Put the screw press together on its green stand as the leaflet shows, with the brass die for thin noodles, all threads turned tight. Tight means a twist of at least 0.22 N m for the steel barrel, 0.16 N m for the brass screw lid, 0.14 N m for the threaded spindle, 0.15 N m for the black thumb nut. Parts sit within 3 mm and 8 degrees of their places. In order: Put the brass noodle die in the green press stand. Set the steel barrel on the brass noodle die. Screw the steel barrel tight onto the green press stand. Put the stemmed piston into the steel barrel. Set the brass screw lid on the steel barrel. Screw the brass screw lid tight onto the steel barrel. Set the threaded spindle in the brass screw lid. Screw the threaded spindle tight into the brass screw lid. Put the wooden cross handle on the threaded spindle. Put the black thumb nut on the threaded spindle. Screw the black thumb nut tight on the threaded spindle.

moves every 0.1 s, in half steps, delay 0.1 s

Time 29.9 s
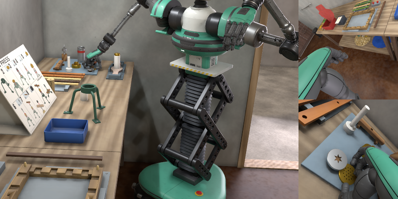C521 R419667810500600500401500490027t516518607i516576607m506543574r490540566l478539559e497555823 L579569583500600500565500576096t515512623i521394624m504394625r487393622l472396602e653576627

Rt501505499i501496499m500500497r500500497
Rm500500497r500500497l501500498
hold
Rm500500497r500500497l500500498
hold
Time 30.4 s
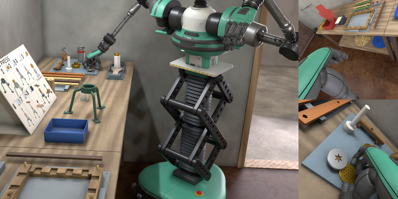C521 R420667810500600500401500490026t516519606i517577607m506543569r490540561l479539555e497555823 L579569583500600500565500576096t515512623i521394624m504394625r487393622l472396602e653576627

R500502500m500500497r500501498l500501498
R500500500
R503498499
R509498500t500503500m500501498r499501499l500501499
R515498500
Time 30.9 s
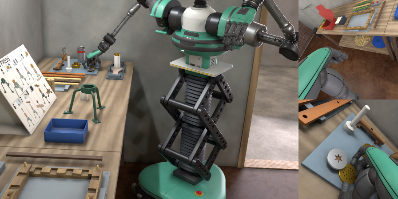C521 R420667810500600500401500490026t516519606i517577607m506543566r491541559l479540553e497555823 L579569583500600500565500576096t515512623i521394624m504394625r487393622l472396602e653576627

R519498502
R519498502t500504499r500501499
R519498502
R517498501
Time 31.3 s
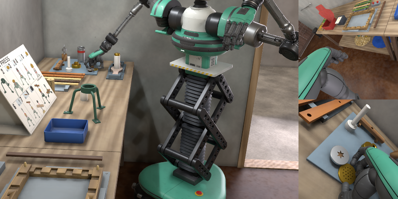C521 R423666810500600500401500489027t516519607i517576607m506544564r490541558l478541553e501554824 L579569583500600500565500576096t515512623i521394624m504394625r487393622l472396602e653576627

R511494500
R506488501
R502484501
R500486500
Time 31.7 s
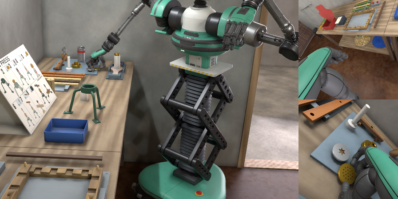C521 R426665810500600500401500490026t516519607i517576607m506544564r490542558l478541553e504553824 L579569583500600500565500576096t515512623i521394624m504394625r487393622l472396602e653576627

hold
hold
hold
R500492500
